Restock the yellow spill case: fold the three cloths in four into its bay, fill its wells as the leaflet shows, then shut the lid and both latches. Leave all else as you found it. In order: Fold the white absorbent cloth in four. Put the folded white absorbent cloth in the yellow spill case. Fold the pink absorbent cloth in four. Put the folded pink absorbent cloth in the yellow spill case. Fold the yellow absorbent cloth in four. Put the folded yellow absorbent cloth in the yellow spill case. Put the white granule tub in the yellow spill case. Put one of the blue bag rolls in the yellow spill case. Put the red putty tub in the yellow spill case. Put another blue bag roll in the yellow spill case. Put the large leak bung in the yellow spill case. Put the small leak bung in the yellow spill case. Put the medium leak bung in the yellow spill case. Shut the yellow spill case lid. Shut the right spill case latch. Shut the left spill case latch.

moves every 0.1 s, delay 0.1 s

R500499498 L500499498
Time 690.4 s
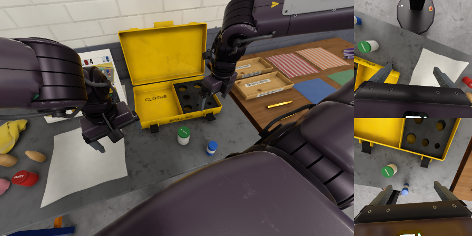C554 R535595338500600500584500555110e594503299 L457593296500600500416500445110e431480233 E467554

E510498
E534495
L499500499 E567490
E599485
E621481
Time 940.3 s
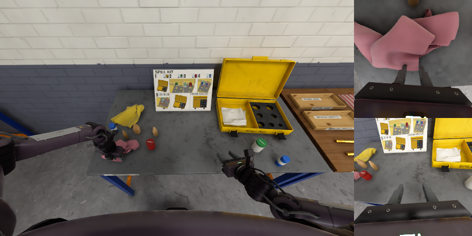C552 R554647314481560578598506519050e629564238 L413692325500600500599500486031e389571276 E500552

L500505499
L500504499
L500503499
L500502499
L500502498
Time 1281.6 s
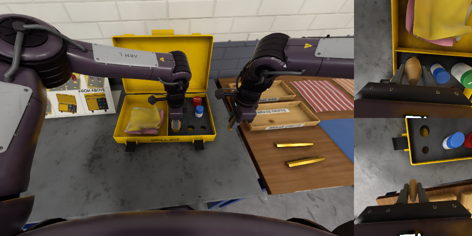C552 R554607326500600500500500600022e606514277 L498622339500600500498500600043e439524303 E500552

L499502499
L499504499
L499505499
L499504499
L499502499
hold
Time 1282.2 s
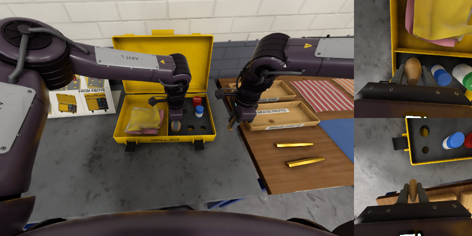C552 R554607326500600500500500600022e606514277 L498624339500600500498500600043e439525303 E500552

hold
L499502499
L499506499
L499507499
L499507498
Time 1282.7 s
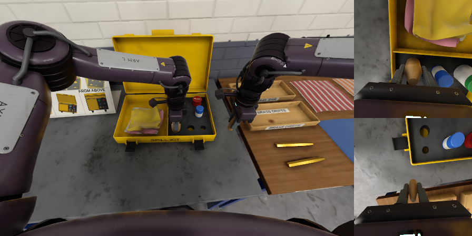C552 R554607326500600500500500600022e606514277 L498626339500600500498500600043e439527304 E500552

L499507498
L499507498
L499507499
L499507499
hold
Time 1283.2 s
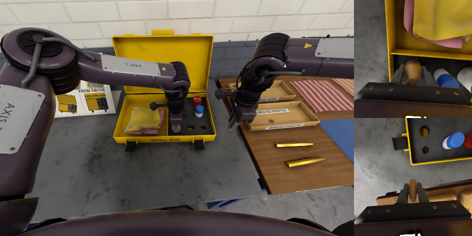C552 R554607326500600500500500600022e606514277 L498631339500600500498500600043e440529304 E500552

hold
L499499499
hold
L499500499500500500510
hold
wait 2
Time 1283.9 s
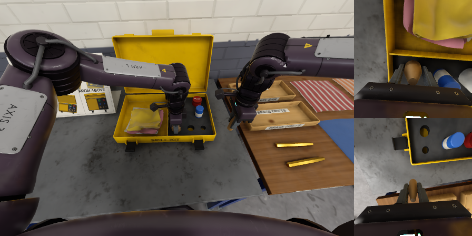C552 R554607326500600500500500600022e606514277 L498631339500600500498500600053e440530304 E500552

hold
hold
L499484499
L499470499
L499467498e498480494
L499471498
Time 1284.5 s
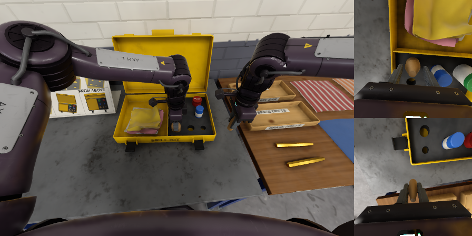C552 R554607326500600500500500600022e606514277 L498621339500600500498500600053e439524303 E500552

L499476499
L498482499
L494487498
L488490497
L479492496
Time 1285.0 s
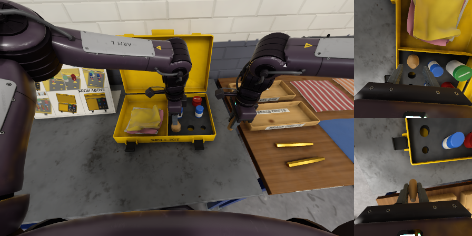C552 R554607326500600500500500600022e605514277 L496612339500600500498500600053e435518300 E500552

L473493495
L469495494
L468497495
L469498496e477496492
L469499497
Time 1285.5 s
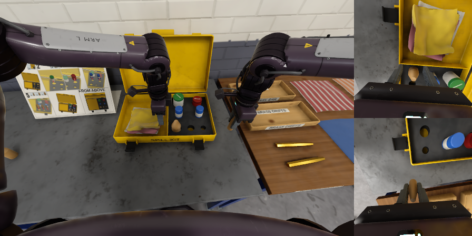C552 R554607326500600500500500600022e606514277 L480610337500600500498500600053e421516297 E500552

L468500497
L467501497
L465502497
R498499499 L464502496
R495500501 L463501497e477500486
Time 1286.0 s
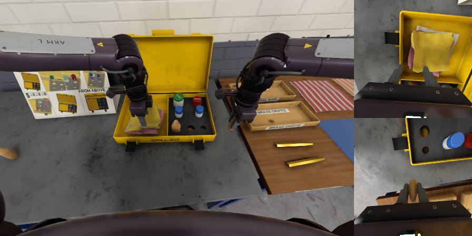C552 R554607326500600500500500600022e606514278 L462611335500600500498500600053e407517290 E500552

R490500505 L462502497e478500485
R483501509 L461502497e478502485
R476502513 L460502497e479502484
R472504515500499500500 L459503497
R470504516 L459503497
